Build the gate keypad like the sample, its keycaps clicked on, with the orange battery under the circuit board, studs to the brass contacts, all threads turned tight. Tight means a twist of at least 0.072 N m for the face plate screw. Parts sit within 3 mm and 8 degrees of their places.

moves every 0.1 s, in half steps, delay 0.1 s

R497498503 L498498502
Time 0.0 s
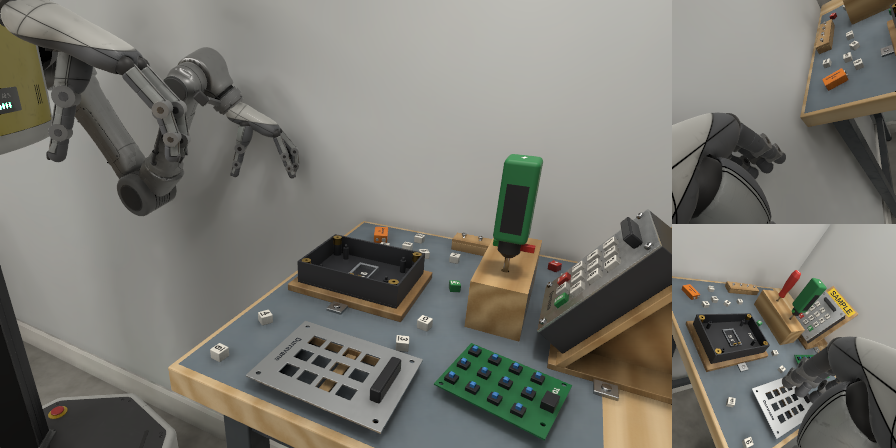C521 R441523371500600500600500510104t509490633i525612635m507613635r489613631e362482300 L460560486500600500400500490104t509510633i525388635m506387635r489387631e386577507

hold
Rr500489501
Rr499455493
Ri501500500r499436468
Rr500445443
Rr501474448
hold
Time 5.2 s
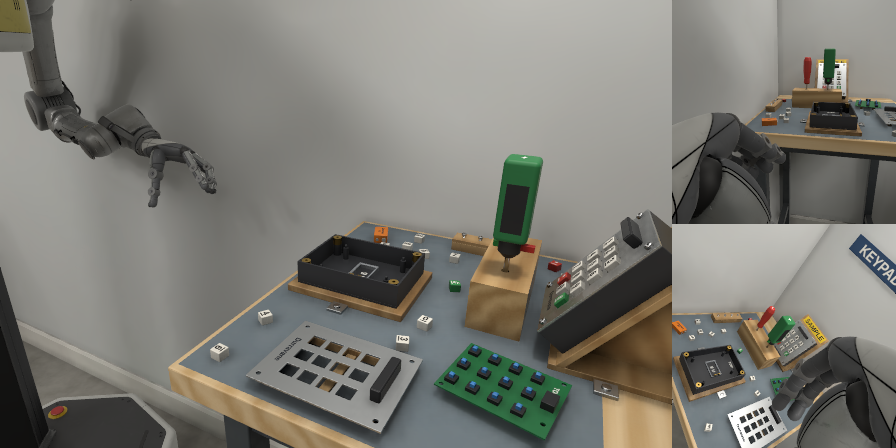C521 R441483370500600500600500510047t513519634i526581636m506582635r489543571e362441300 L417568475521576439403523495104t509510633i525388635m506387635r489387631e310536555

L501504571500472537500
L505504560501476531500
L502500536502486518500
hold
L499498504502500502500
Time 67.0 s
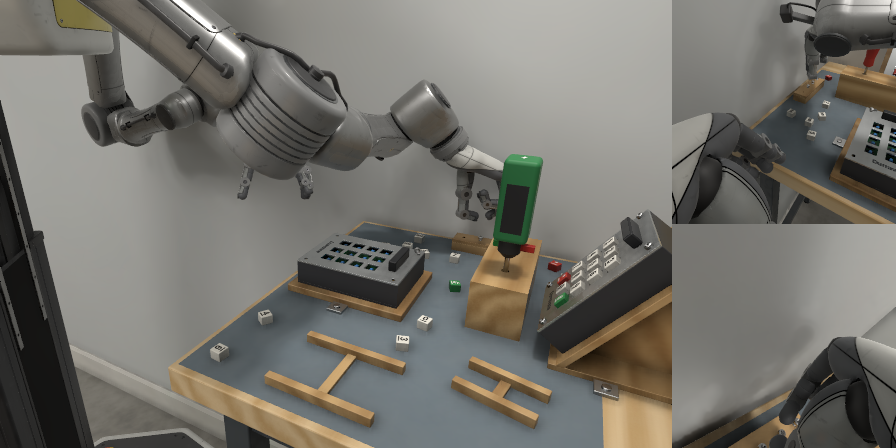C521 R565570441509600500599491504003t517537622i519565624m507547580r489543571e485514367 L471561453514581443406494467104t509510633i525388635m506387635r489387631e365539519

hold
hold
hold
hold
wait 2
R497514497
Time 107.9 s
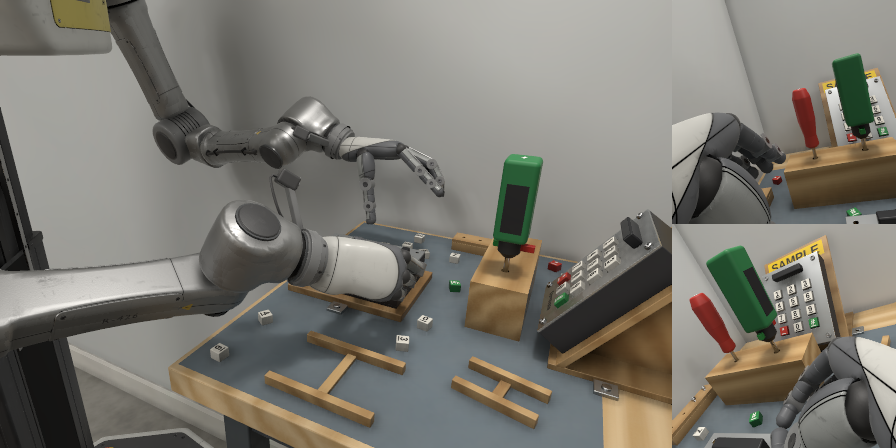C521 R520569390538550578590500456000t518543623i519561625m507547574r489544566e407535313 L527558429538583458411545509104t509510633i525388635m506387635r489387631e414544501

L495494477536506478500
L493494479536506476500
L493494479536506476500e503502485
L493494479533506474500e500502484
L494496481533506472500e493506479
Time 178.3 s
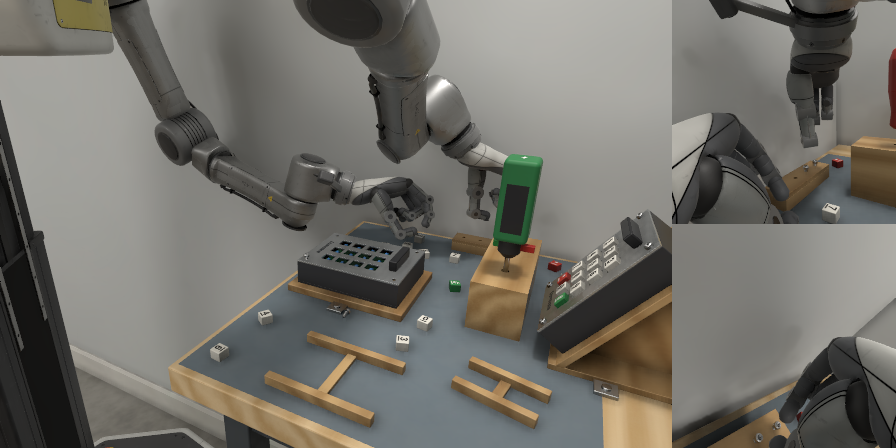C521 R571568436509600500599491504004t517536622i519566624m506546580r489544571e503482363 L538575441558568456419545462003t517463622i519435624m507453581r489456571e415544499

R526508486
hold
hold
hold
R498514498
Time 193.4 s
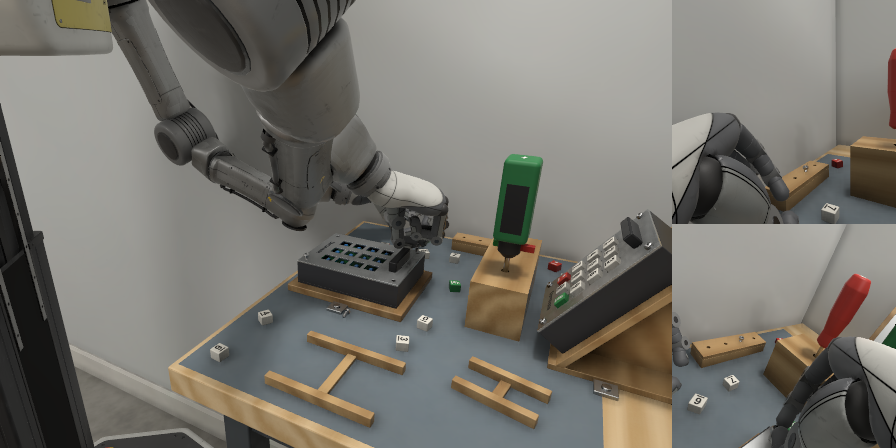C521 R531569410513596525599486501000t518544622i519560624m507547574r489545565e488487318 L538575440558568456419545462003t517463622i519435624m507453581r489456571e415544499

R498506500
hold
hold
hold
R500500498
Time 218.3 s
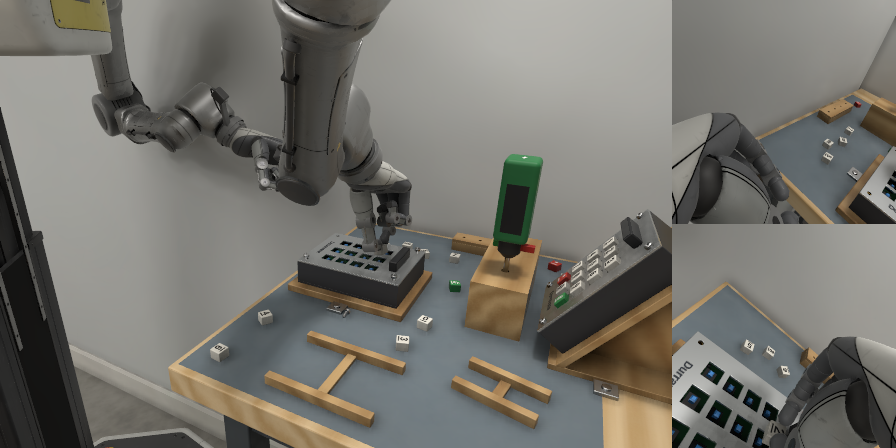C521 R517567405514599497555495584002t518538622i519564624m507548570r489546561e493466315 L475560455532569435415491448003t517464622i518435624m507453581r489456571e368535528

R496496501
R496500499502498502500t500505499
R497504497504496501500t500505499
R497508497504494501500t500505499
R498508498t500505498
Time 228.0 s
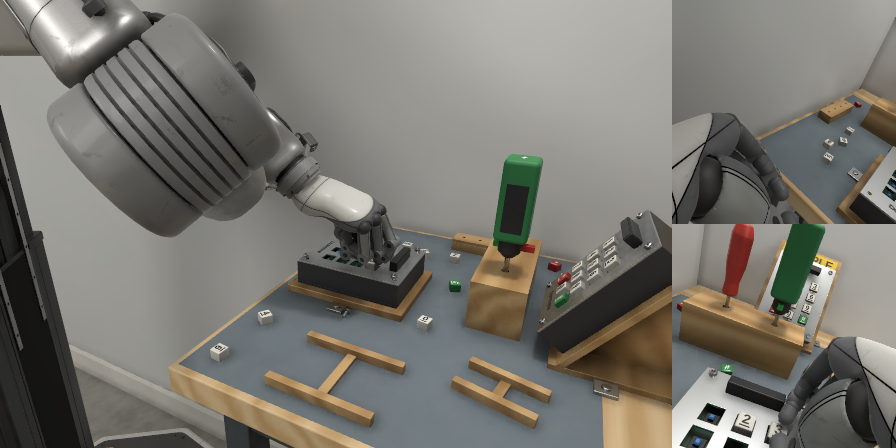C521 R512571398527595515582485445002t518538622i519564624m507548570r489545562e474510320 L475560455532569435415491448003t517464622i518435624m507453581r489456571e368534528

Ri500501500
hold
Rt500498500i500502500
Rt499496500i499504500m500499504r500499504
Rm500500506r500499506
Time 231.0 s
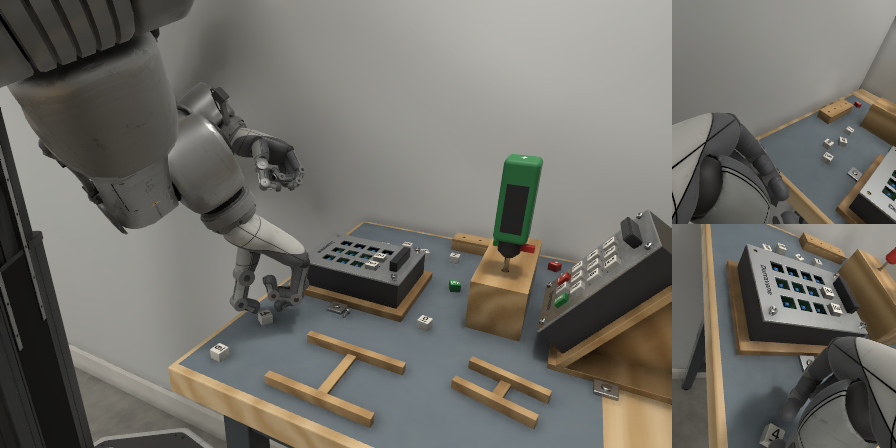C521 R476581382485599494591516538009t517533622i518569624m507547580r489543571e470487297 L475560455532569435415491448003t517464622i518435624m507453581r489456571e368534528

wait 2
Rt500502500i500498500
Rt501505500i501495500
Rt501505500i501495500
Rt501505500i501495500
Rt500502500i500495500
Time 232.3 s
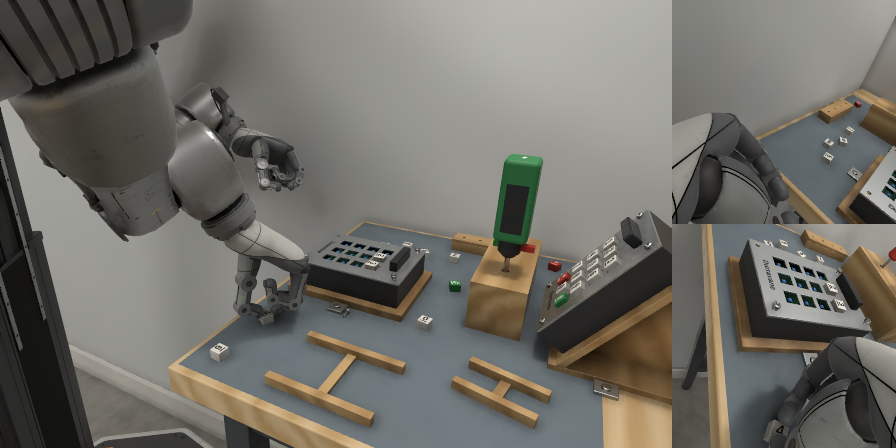C521 R476582382486599494591516538002t518538623i519564624m507547577r489543568e470488297 L475560455532569435415491448003t517464622i518435624m507453581r489456571e368534528

R518452518498518500500m500500497r500500497
R536442531494530501500
R553444546493542504500t501506498m500500497r500501497
R564452558491550504500m500500497e567506579
R567462563489556507500e570508593
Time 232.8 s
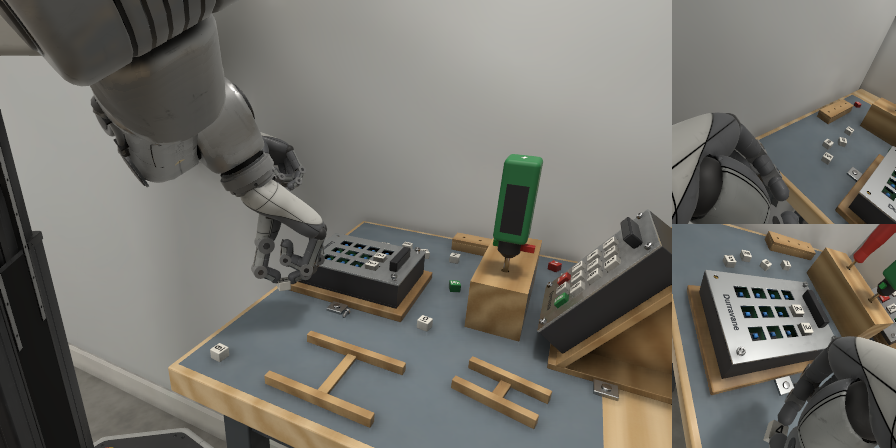C521 R485570389482598495598519512001t518538623i519564624m507547572r489544564e481486307 L475560455533569435415491448003t517464622i518435624m507453581r489456571e368534528

R569470563491558506500m500501498r500501499e560512595
R572478564491556506500e549514594
R574484564491554506500e544514595
R572492564493550506500e535516593
R564502559497542505500e526514582
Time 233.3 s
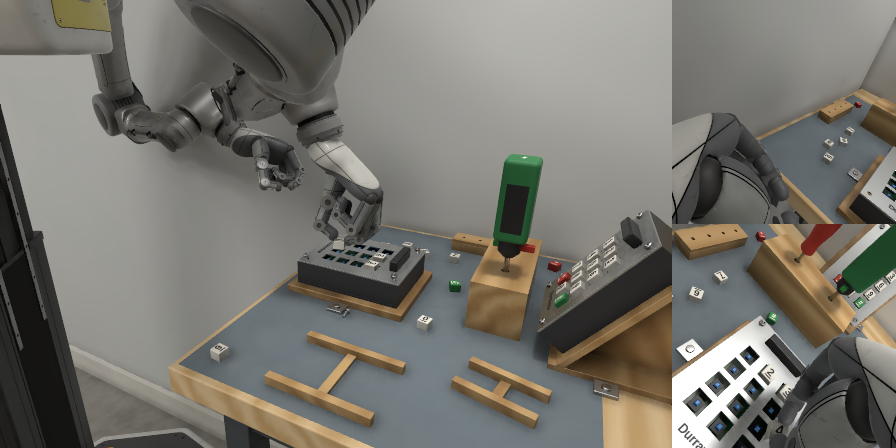C521 R503564404474597499590524465002t518538623i519564624m507548570r489545562e492489327 L475560455533569435415491448003t517464622i518435624m507453581r489456571e368534528

R548514543499530504500
R528520523498518502500
R510512508
hold
R498500498
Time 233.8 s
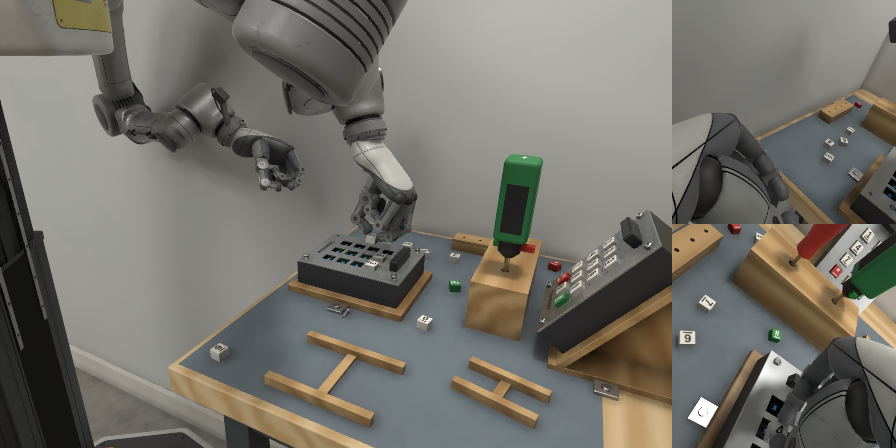C521 R514567414470595504578527443002t518538623i519564624m507548570r489545562e496492341 L475560455532569435415491448003t517464622i518435624m507453581r489456571e367534528

hold
R500500500502500498500
R502506498505506495500
R499512496507510492500
R497510497505506495500
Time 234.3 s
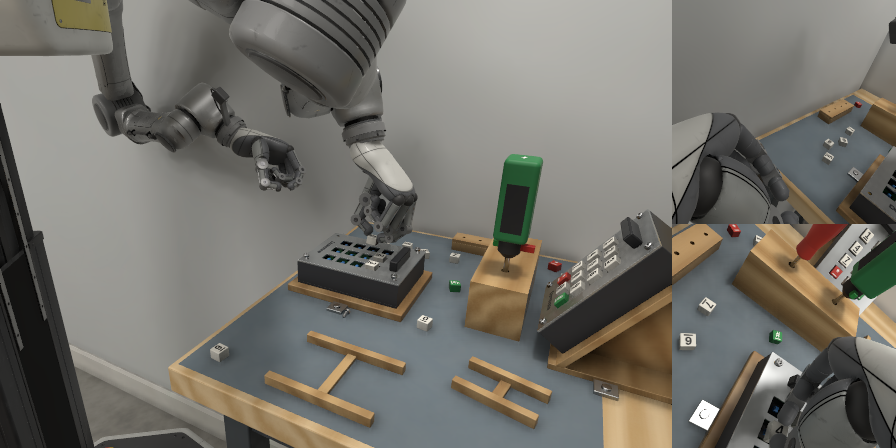C521 R514568415472596506578526443002t518538623i519564624m507548570r489545562e495493340 L475561455532569435415491448003t517464622i518435624m507453581r489456571e368534528

R498506498
R498504498
R500502500
R502500500
R504500501502500498500
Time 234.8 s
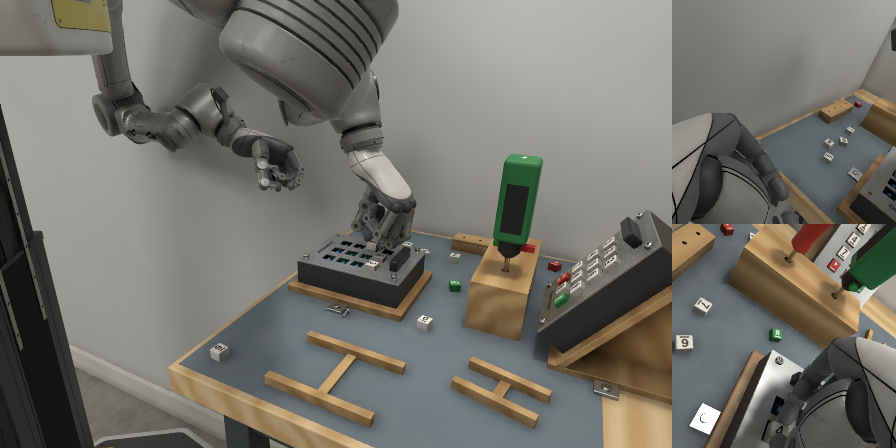C521 R514570414474596508577526441002t517538623i519564624m507548570r489545562e494495339 L475560455532569435415491448003t517464622i518435624m507453581r489456571e368534528

R500500500504500491500
R493500497506500482500
R491502496507500478500
R491502496506500480500
R493500497503500487500
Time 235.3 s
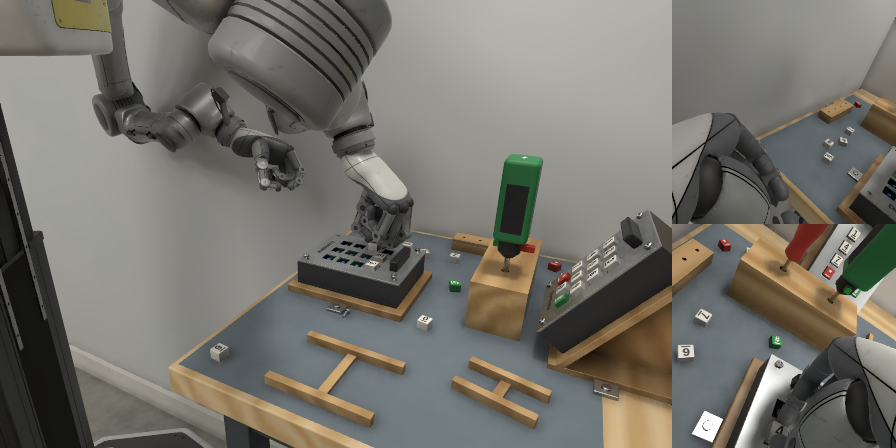C521 R515570414485598512579519442002t517538623i519564624m507548570r489545562e492497337 L475560455532569435415491448003t517464622i518435624m507453581r489456571e368534528

hold
hold
hold
hold
hold
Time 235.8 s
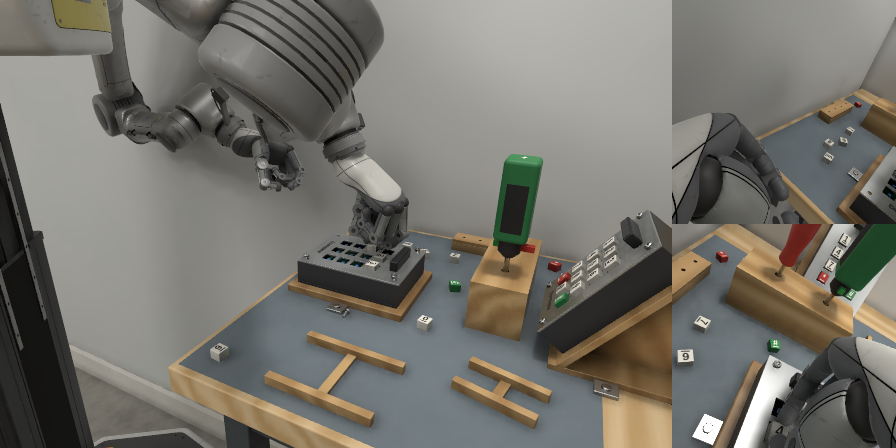C521 R514571414491599514580516442002t517538623i519564624m507548570r489545562e491498336 L475561455532569435415491448003t517464622i518435624m507453581r489456571e368534528

R499500496
Re504494499
hold
hold
hold
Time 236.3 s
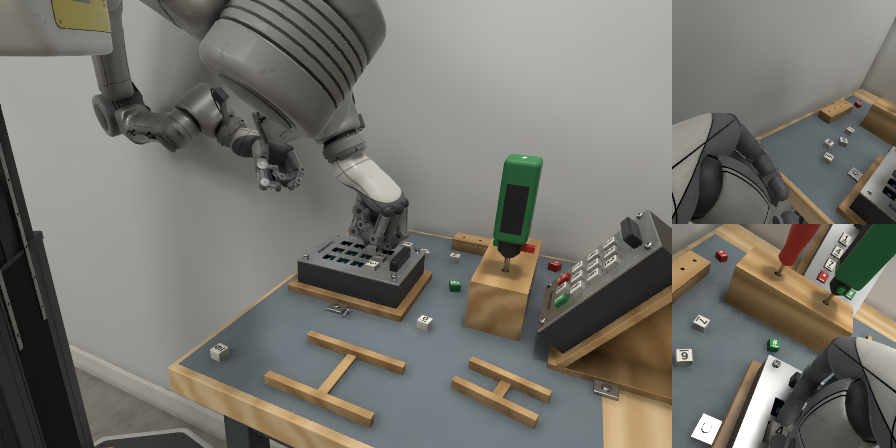C521 R514571414490599513580516442002t517538623i519563624m507548570r489545562e491497336 L475560455533569435415491448003t517464622i518435624m507453581r489456571e368535528

Rt500504499i500498499
Rt500501500i500499500
Rt500499500i500501500
hold
Rt500498500i500502500
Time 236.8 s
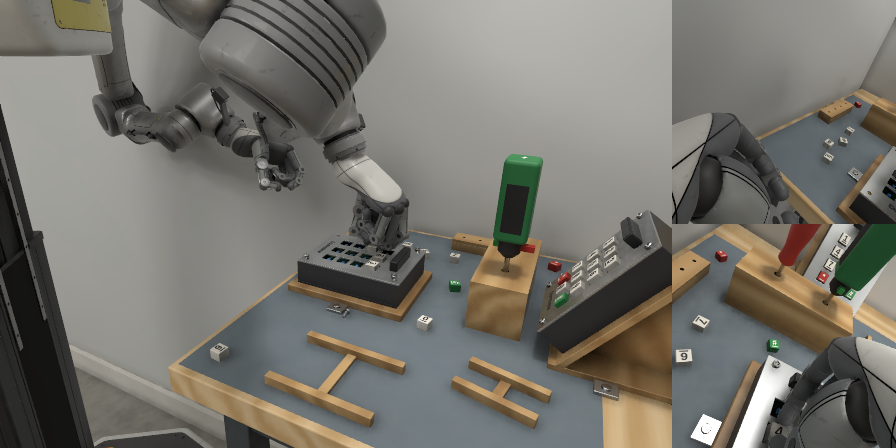C521 R514571414490599514580516442003t517537623i519564624m507548570r489545562e491497336 L475560455532569435415491448003t517464622i518435624m507453581r489456571e368535528

Rt500497500i500502500m500500501
Rt499496500i499504500m500499504r500499504
Rm500499506r500499506
Rt500498499m500500506r500499506
Rm500500506r500499505
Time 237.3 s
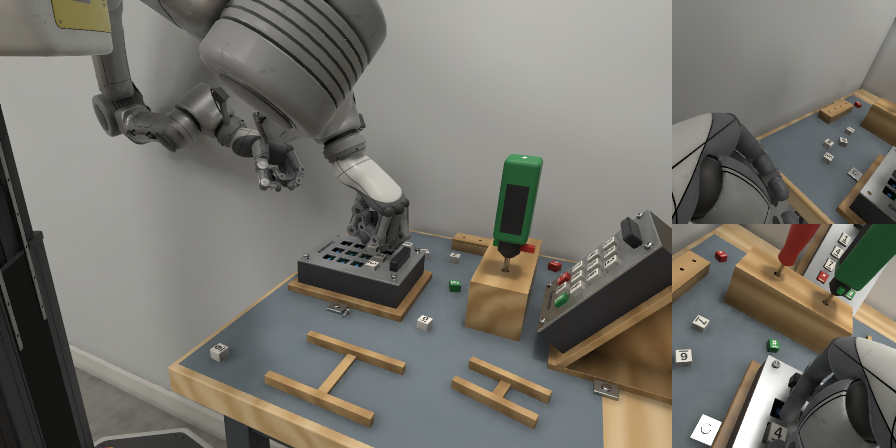C521 R514571414491599514580516442009t517533623i518568624m507547575r489544567e491497336 L475560455532569435415491448003t517464622i518435624m507453581r489456571e368535528

R498490502m500500502
R500472508500498500500m499500502r500500502
R508468535498494500500m499500502
R518482574497486503500e526488570
R526504599495480503500e526494597
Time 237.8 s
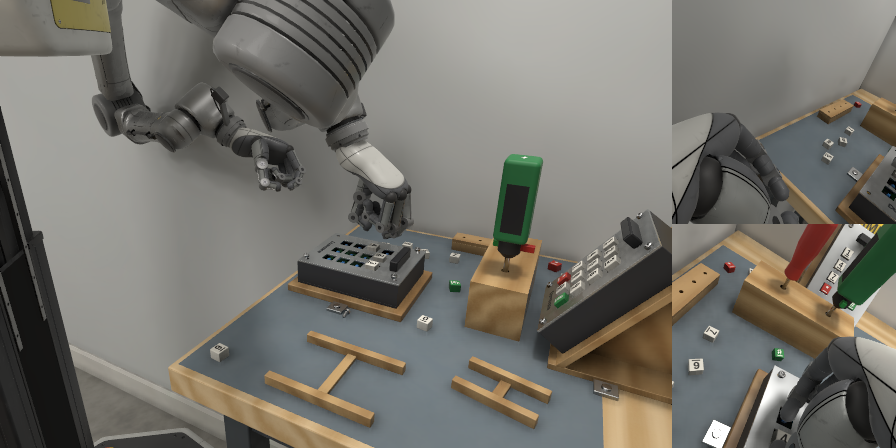C521 R516566419490599512582516445009t517533622i518569624m506547579r489543571e493496339 L475560455533569435415491448003t517464622i518435624m507453581r489456571e368535528

R529526604495478503500e517502603
R521540585496480501500e505510587
R511542551498486500500e496514556
R504532520e493514526
R498516502502498498500e495508507
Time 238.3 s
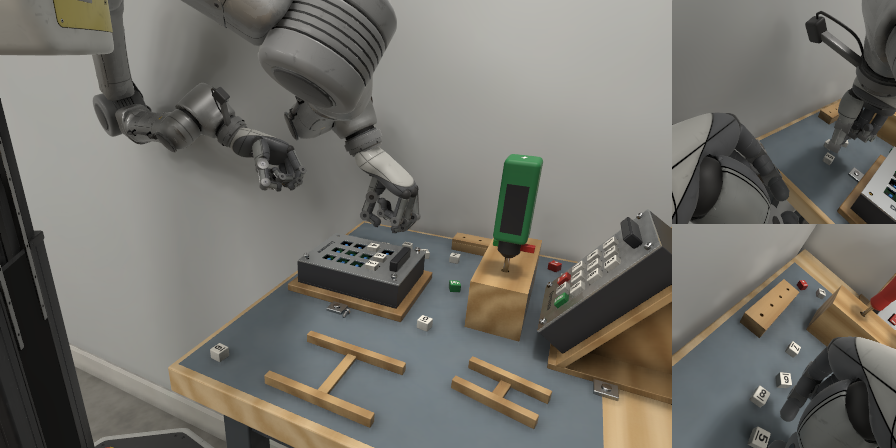C521 R522575440485599506589516458009t517533622i518569624m506547580r489544571e496497362 L475561455532569435415491448003t517464622i518435624m507453581r489456571e368534528

hold
hold
hold
R500512498
R501524496500498500500
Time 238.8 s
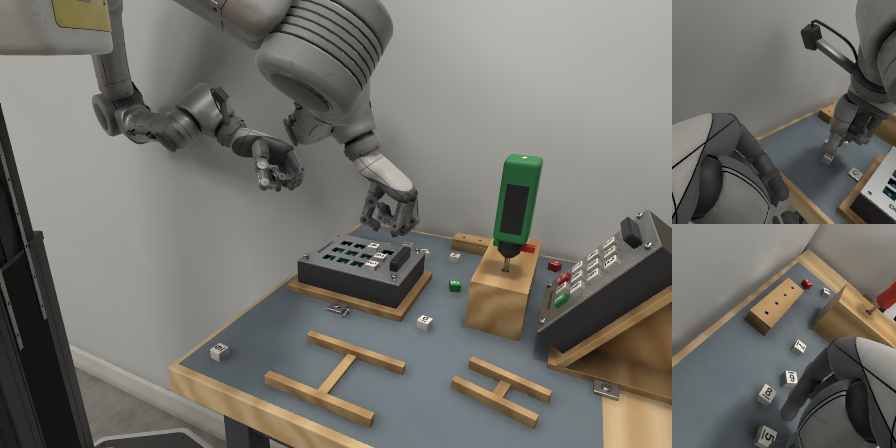C521 R522576441486599506590515459009t517533622i518569624m506547580r489544571e496498363 L475561455533569435415491448003t517464622i518435624m507453581r489456571e367534528

R499528496
R499526496
R498516498502500500500
hold
hold
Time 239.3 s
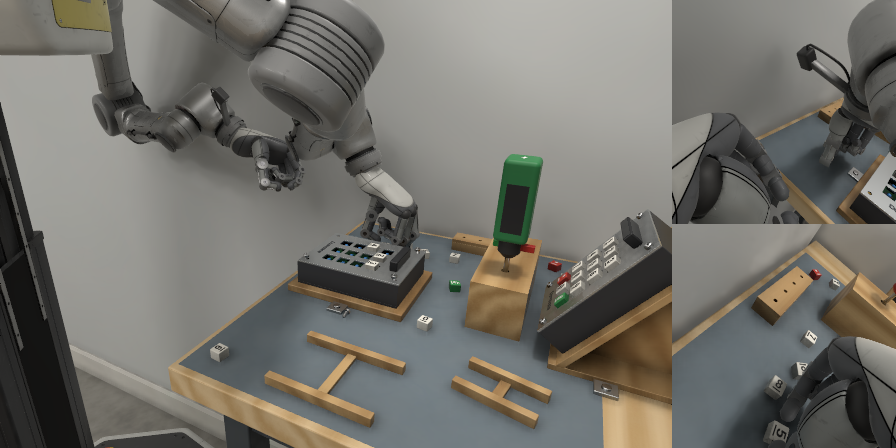C521 R522583440486599507590516460009t517533622i518569624m506547580r489544571e494501363 L475560455532569435415491448003t517464622i518435624m507453581r489456571e367534528

hold
Rt500503500i500495499
Rt501505500i501494499
hold
Rt501505500i501495500
Rt500500501i500498500
Rt500502499i500497499m500500499
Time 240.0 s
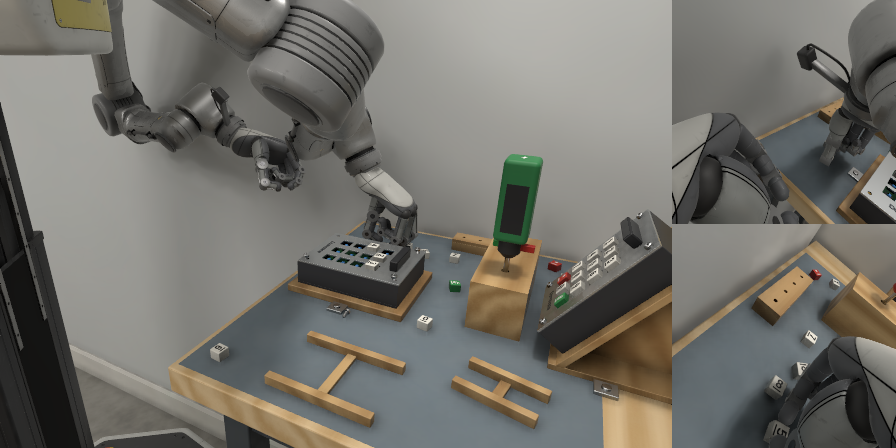C521 R522583440486599507590516460003t517537622i519564624m506547580r489544571e494501363 L475560455532569435415491448003t517464622i518435624m507453581r489456571e367534528

Rt500504498i500496497m500500496r500500497
Rt500505498
R497492497500498500500t501506498i501495498m500500497r500500497
R497476497500492500500m500500497r500500497
R496462491498480502500m500500497r500500497
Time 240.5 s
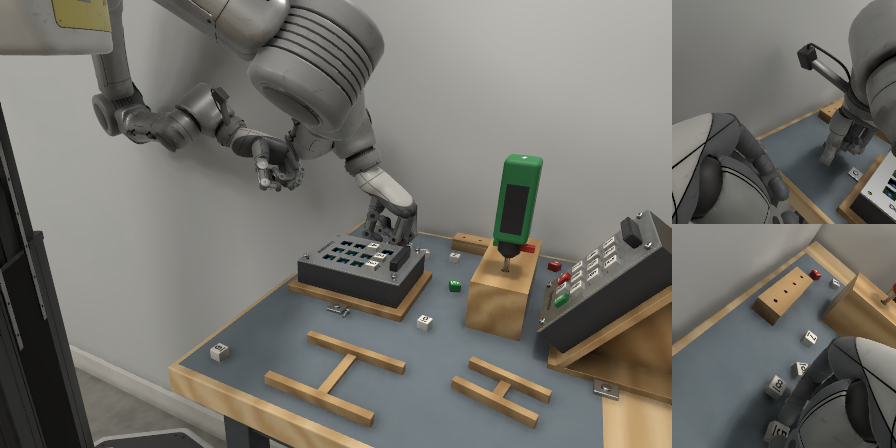C521 R522582440486599507590516460002t517537622i519563623m506547576r489544568e494501363 L475561455532569435415491448003t517464622i518435624m507453581r489456571e367534528

R493454479497466505500m500500497r500500497e525454464
R491454467497454505500m500500497r500501497e526444449
R487458462495446505500e520444440
R485466458495442505500m500501497r500501498e515442439
R484472456495440505500
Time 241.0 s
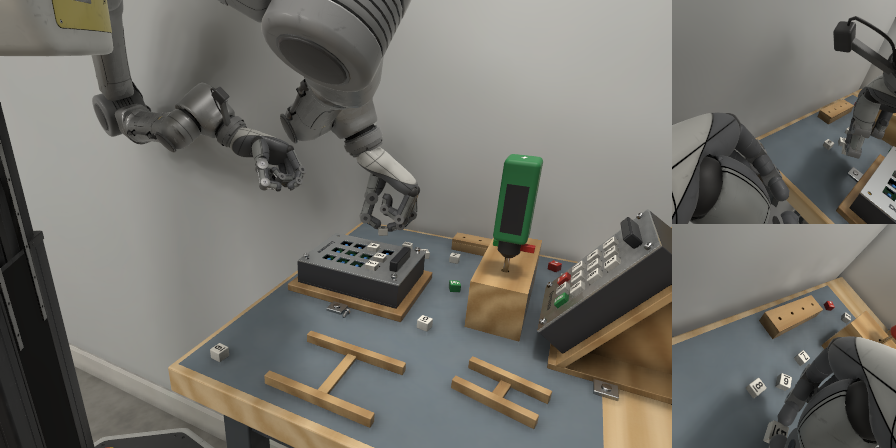C521 R519571433482598496598518497002t517537622i519563624m507547571r489545563e500486349 L475560455532569435415491448003t517464622i518435624m507453581r489456571e367534528

R484478456493440506500r500501499
R484480456493440504500
R484484454493440504500
R481486451493440504500e500448453
R480492449494444501500e498448455
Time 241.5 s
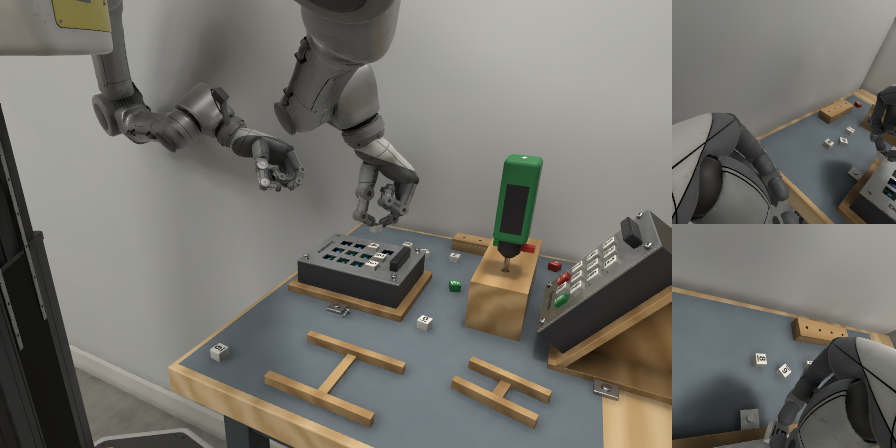C521 R516566422485597481587522544003t517537622i519563624m507548570r489546562e501476337 L475561455532569435415491448003t517464622i518435624m507453581r489456571e367534528

R480496447494446501500e495456458
R481504451494454501500
R485514462496468501500
R489516478498482500500
R496508491500492500500
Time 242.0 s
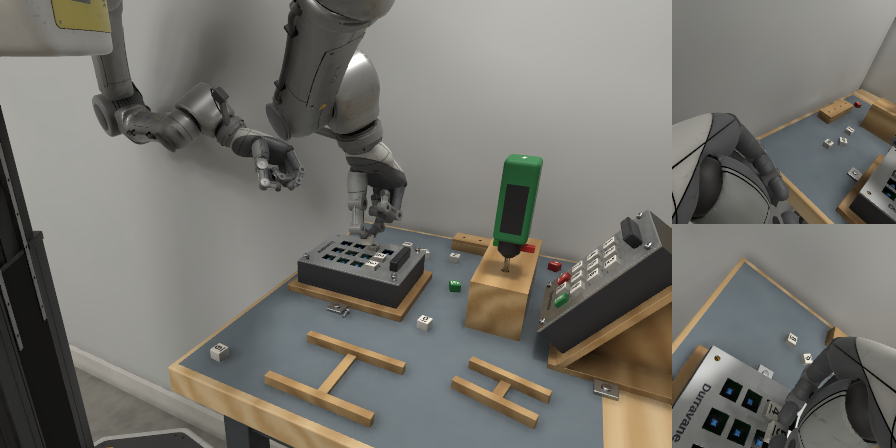C521 R512566409495596472559526576003t517537622i519563624m507548570r489546562e499467327 L475560455532569435415491448003t517464622i518435624m507453581r489456571e368535528

hold
R498498500
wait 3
R498498500
hold
hold
R498506500496506499500
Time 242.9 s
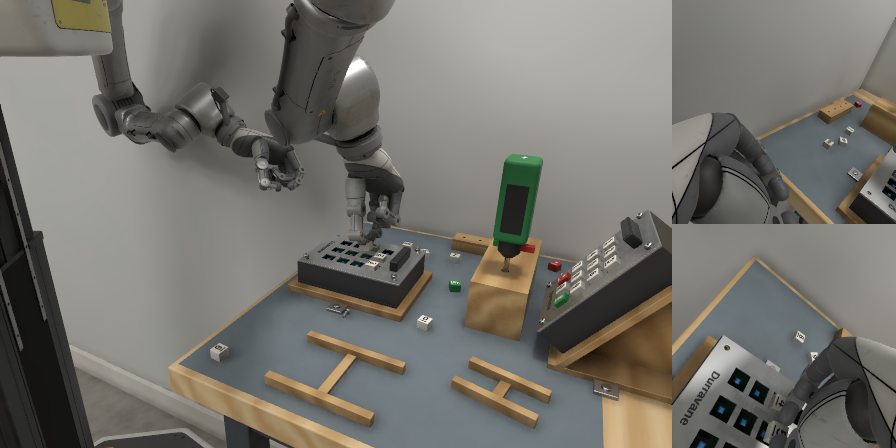C521 R511567408496596471557526578003t517537622i519563624m507548570r489546562e499467326 L475560455532569435415491448003t517464622i518435624m507453581r489456571e368535528

R498512500493512497500
R498510500495508497500
R498506500
R498504498
R498502498
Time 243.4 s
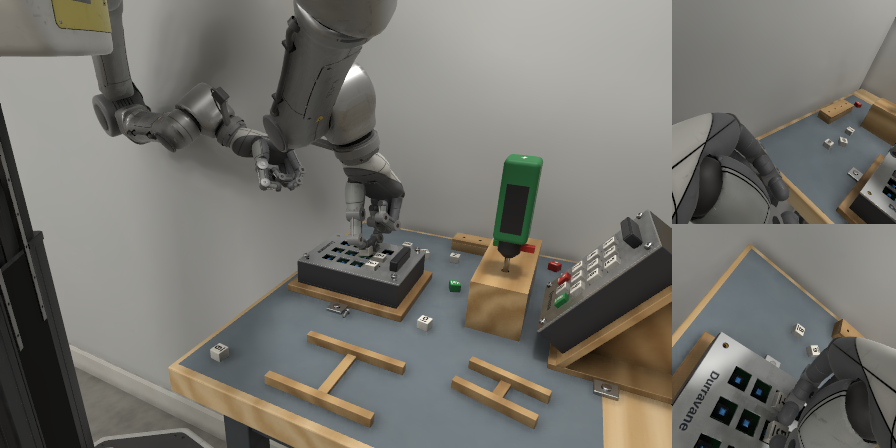C521 R512569408496595468561527574003t517537622i519563624m507548570r489546562e499470328 L475560455532569435415491448003t517464622i518435624m507453581r489456571e368535528

R497500503
R497500505
R498500500509500502500
R499502496518500506500
R500502492522500507500
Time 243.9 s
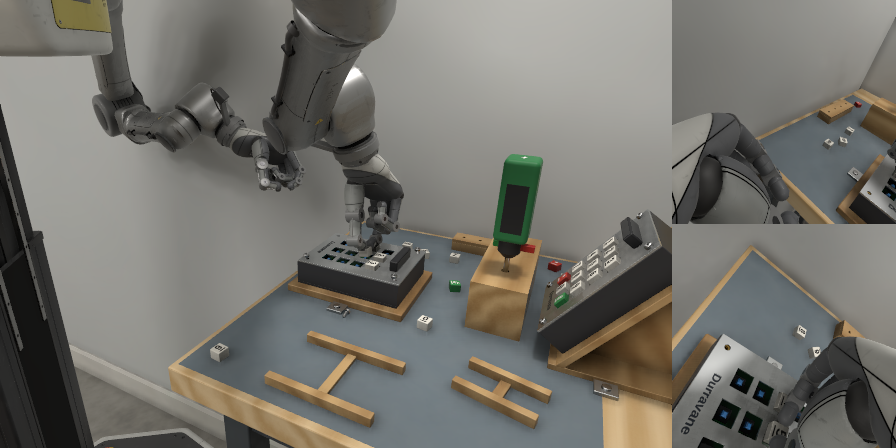C521 R511570409495595471561526575003t517537622i519563623m507548570r489546562e498471327 L475561455532569435415491448003t517464622i518435624m507453581r489456571e368535528

R500502490522500505500
R501502494513500503500
hold
hold
Rt501505499i500497499
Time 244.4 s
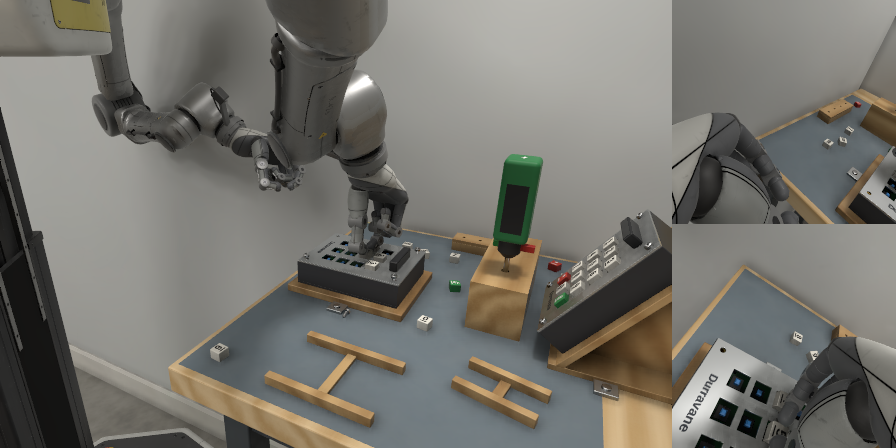C521 R512571408491598484560518578003t517537622i519563623m507548570r489546562e494473319 L475560455533569435415491448003t517464622i518435624m507453581r489456571e368535528

Rt500502500i500499500
Rt500499500i500501500
hold
Ri500502500
Rt500499499i500503500
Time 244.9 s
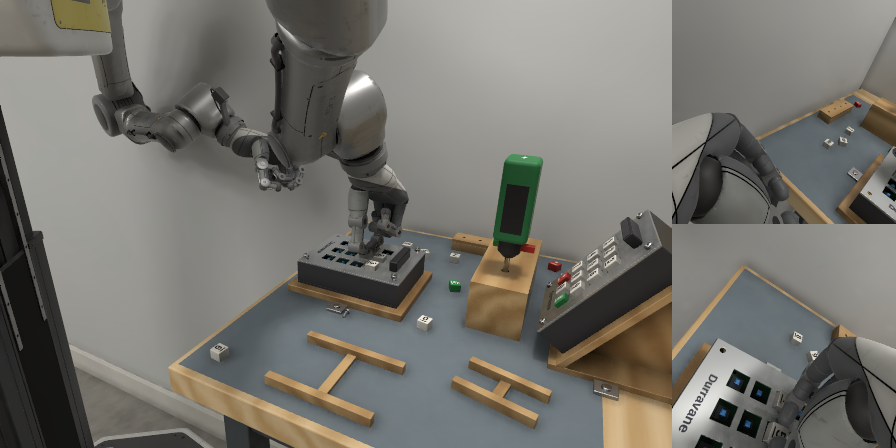C521 R512571408491598484560518578004t517536623i519563623m507548570r489546562e494473319 L475560455532569435415491448003t517464622i518435624m507453581r489456571e368535528

Rt499497500i499505501
Ri499506501
hold
Ri499505501
R496498501500502500500i499505502
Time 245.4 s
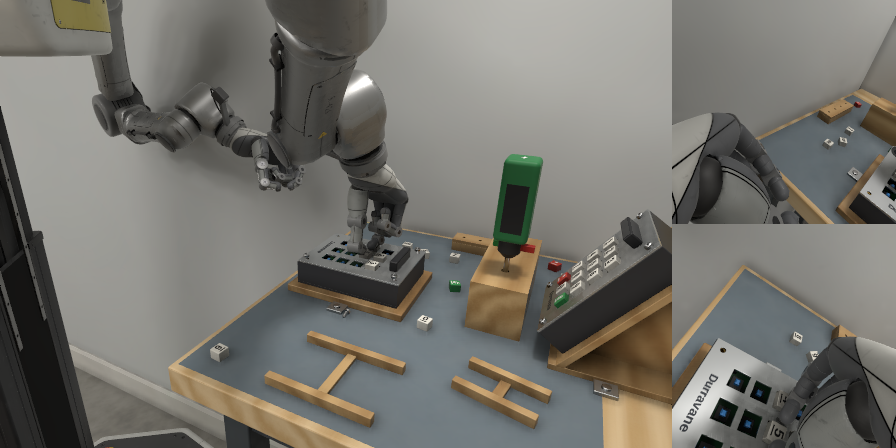C521 R512571408491598484560518578008t517533623i519565623m507548570r489546562e494473319 L475560455533569435415491448003t517464622i518435624m507453581r489456571e368535528

R493488504500506500500
R486478509500512502500e503494503
R477474524502530502500e502510510
R471476535502548502500m500499503r500499502e502532520
R479484542502558502500i500498499m500499506r500499505e503548534
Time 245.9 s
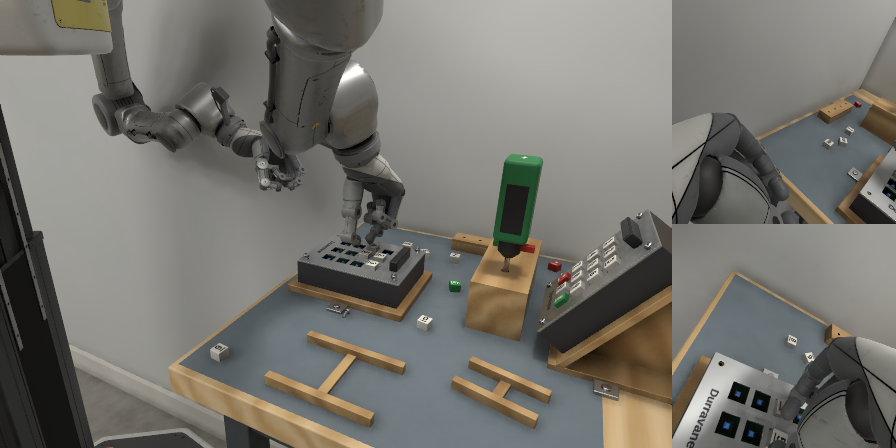C521 R509567410488598486569518571010t517533623i518570624m507548570r489546562e494473319 L475560455532569435415491448003t517464622i518435624m507453581r489456571e368534528

R492490545504562501500m500500507r500498507e506550544
R502494545504562501500m500500506r500499506
R511496541504562501500m500500502r500499504
R518500535504562499500m500500502
R521502532504564499500m500500502r500500501e500542555
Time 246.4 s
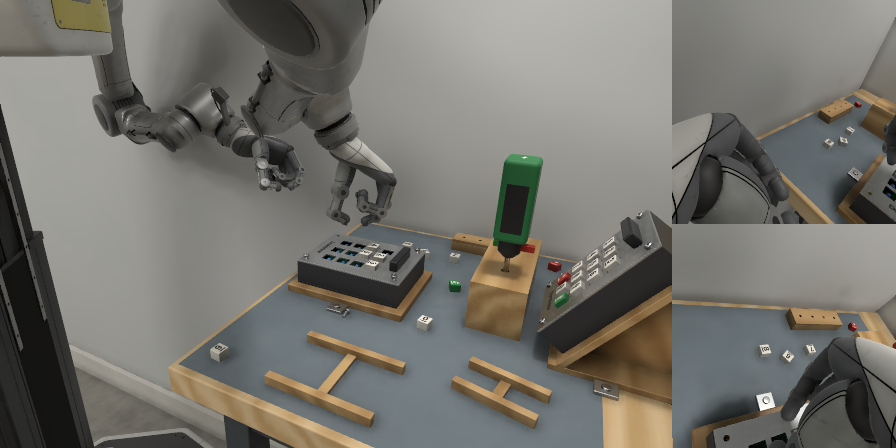C521 R507564422482598499596518524009t517533623i518569624m507547577r489543570e495486330 L475560455532569435415491448003t517464622i519435624m507453581r489456571e368535528

R523504530504564499500e498540558
R524506525503564497500m500500502e496540556
R526508523503564495500e494542557
R527508521503564495500e492540557
R529508518503564495500e488538558
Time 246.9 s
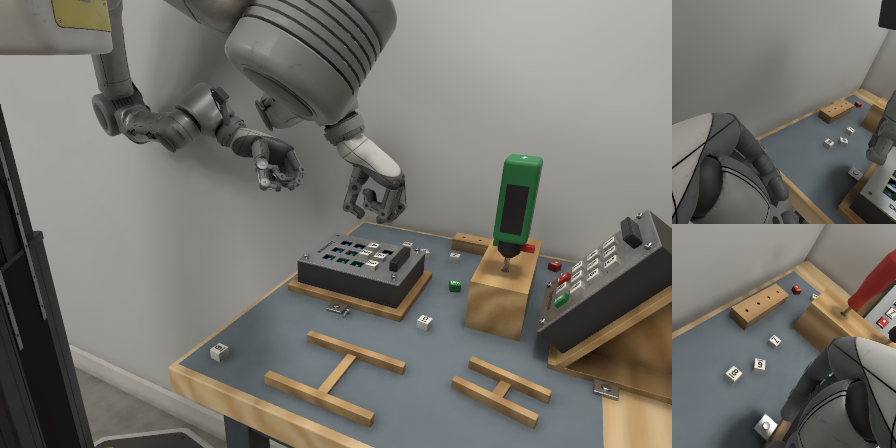C521 R514566430486598513593517466009t517533623i518569624m507547580r489543571e494497344 L475561455533569435415491448003t517464622i518435624m507453581r489456571e368534528

R530510516503562495500e486536558
R530512514503562495500e486534558
R531514512503564495500e487530560
R535516509501564494500
R538518506501562494500
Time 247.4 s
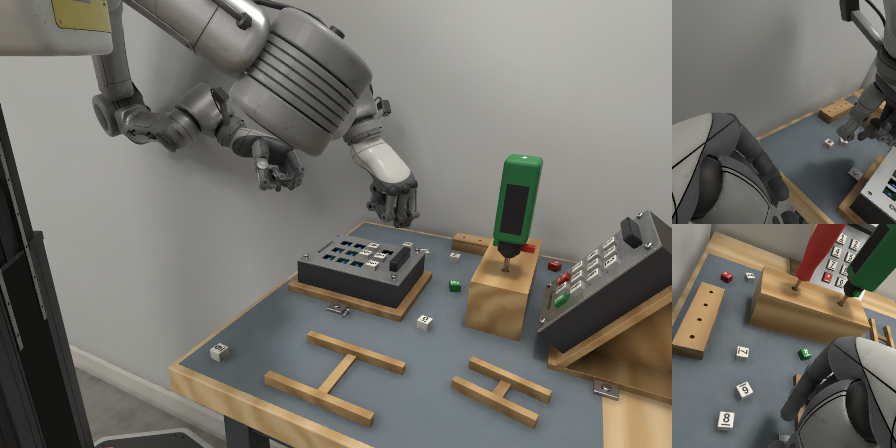C521 R524569435500598521558517421009t517533623i518569624m507547580r489543571e490507359 L475561455533569435415491448003t517464622i518435624m507453581r489456571e368535528

R541520501501560494500
R542522495501556494500e490506557
R537520490499546496500
R530516487499534496500
R514508491501518496500
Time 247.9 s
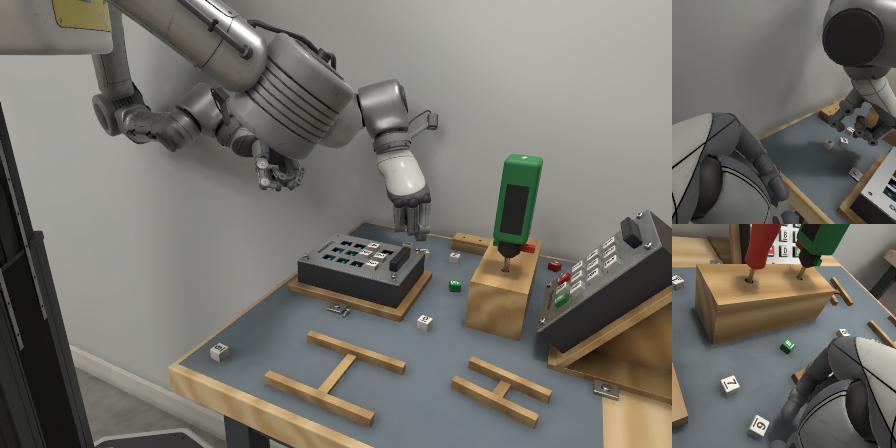C521 R536576435515598516507515401009t517533623i518569624m507547580r489543571e486510376 L475561455533569435415491448003t517464622i518435624m507453581r489456571e367534528

hold
hold
hold
R502512498
R503524497
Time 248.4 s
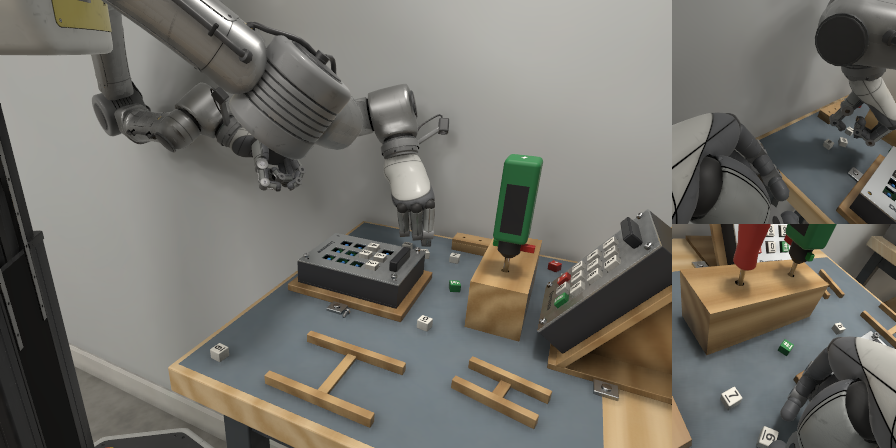C521 R538576434517597516503516401009t517533623i518569624m507547580r489543571e486511377 L475560455533569435415491448003t517464622i518435624m507453581r489456571e367534528

R502528498
R498526498500500500500
R497516497
hold
hold
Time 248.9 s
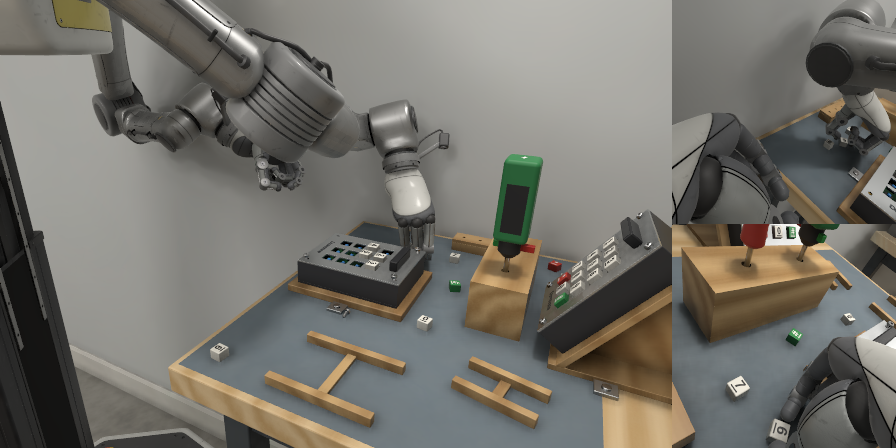C521 R538583434517597516503515401009t517533623i518569624m507547580r489543571e484512379 L475561455533569435415491448003t517464622i518435624m507453581r489456571e367534528

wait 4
R497498497
hold
hold
hold
Rt501504500i501497500
Rt501506500i501495500
hold
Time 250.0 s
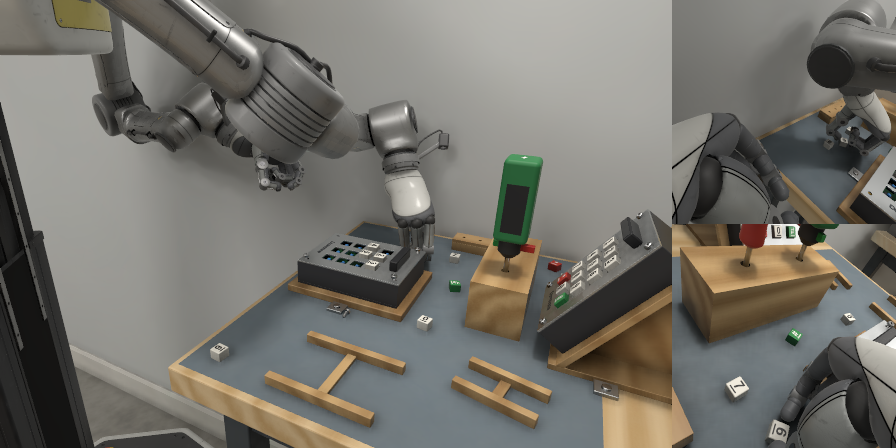C521 R538583434517597516503516401008t517533623i518568624m507547580r489543571e484512378 L475561455532569435415491448003t517464622i518435624m507453581r489456571e367534528

Rt501506500i500495500
Rt500502499i500498499
Rt500505498i500496498m500500498r500500498
R499492496500496500500i501495497m500500496r500500497
R499478496500490500500t501506498i501495498r500500497
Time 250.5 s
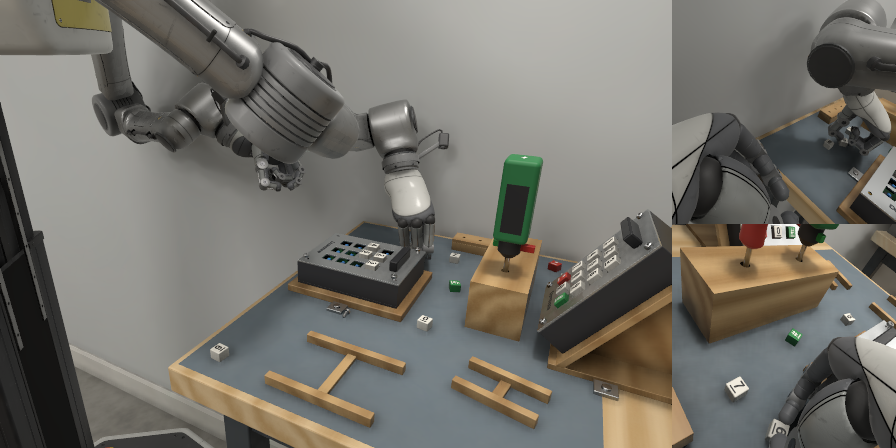C521 R538583434517597516503516401002t518538622i519565624m507547579r489544570e484512378 L475561455533569435415491448003t517464622i518435624m507453581r489456571e367534528

R494464491500478502500t500506498m500500497r500500497e517486464
R488458484502460502500t500506498m500500497r500500497e523482438
R482458475503446503500t500505498m500500497r500500497e521480420
R477464470501440506500t500505498m500500497r500500497e518476414
R475470469501436506500t500505498m500500497r500501497e516472415
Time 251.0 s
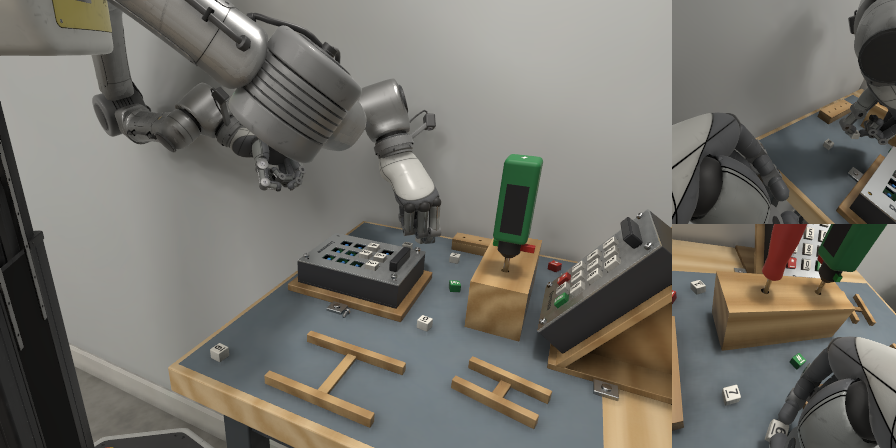C521 R535573430509597521535517408002t518538622i519565624m507547573r489544565e488509365 L475560455532569435415491448003t517464622i518435624m507453581r489456571e367534528

R477476470501434504500e512468417
R477480472501436504500t500505498m500501498e511464422
R477482472499436506500t500505498r500502499e508460426
R475484473499434506500e505460429
R475486473499434506500e504458434
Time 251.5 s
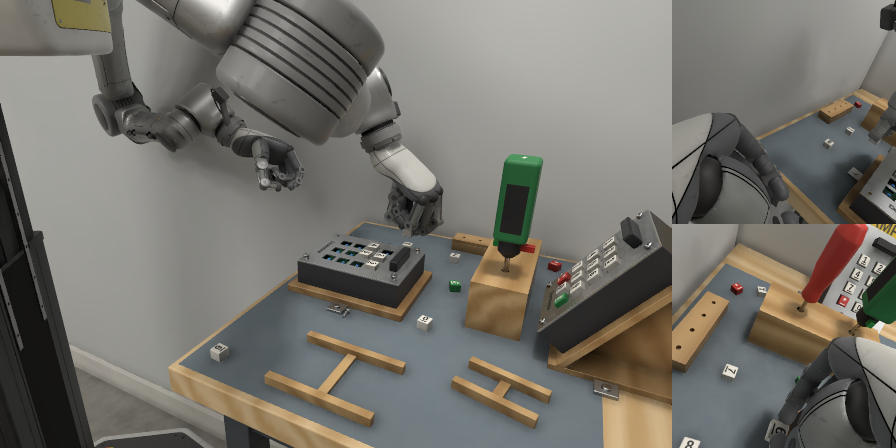C521 R528568423492598521581519444002t518538622i519565624m507548570r489545562e492500343 L475560455532569435415491448003t517464622i518435624m507453581r489456571e368534528

R476486475499436504500e503456438
R478486474499436504500
R476490475499436504500
R474492475499436504500
R474492475497434505500e501450457
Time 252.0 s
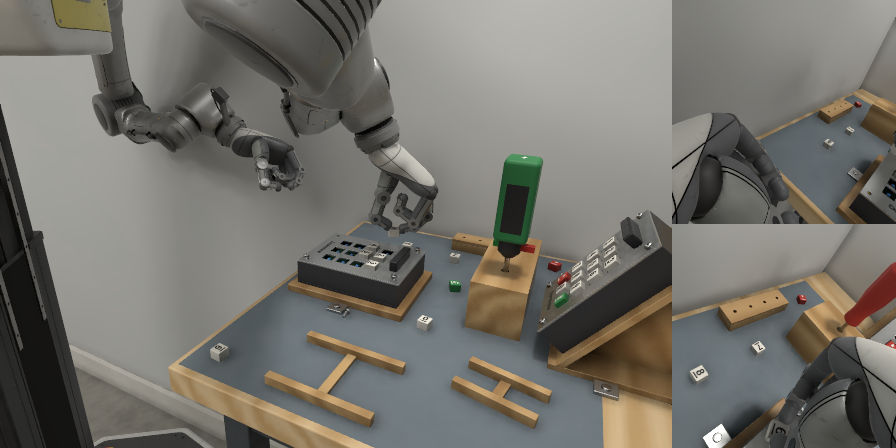C521 R521565416479597509598521499002t518538622i519565624m507548570r489546562e492489327 L475560455532569435415491448003t517464622i518435624m507453581r489456571e368534528

R474492473497434503500e502448463
R471494472497436503500e498452466
R469496470497436503500e499452469
R466498469496438501500e501452475
R464504469496440501500
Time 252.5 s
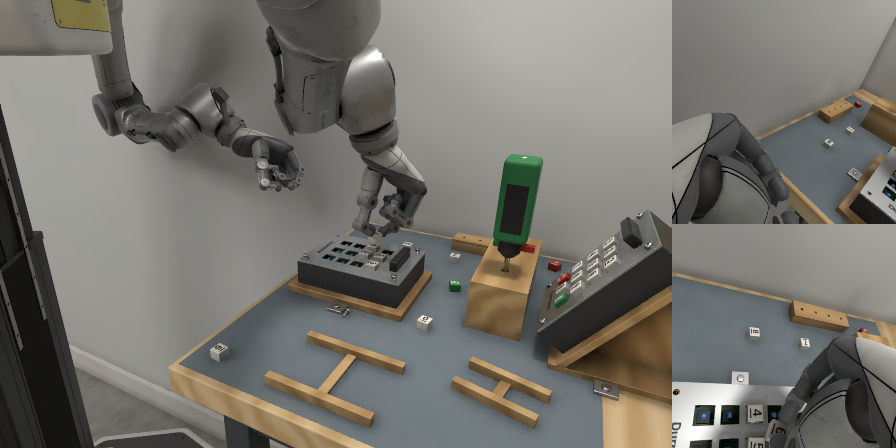C521 R514564407477597490580524555002t518538622i519565624m507548570r489546562e492477317 L475561455532569435415491448003t517464622i518435624m507453581r489456571e368534528

R469510472498448500500
R477516479498462502500
R487514487498476502500
R495508495
hold
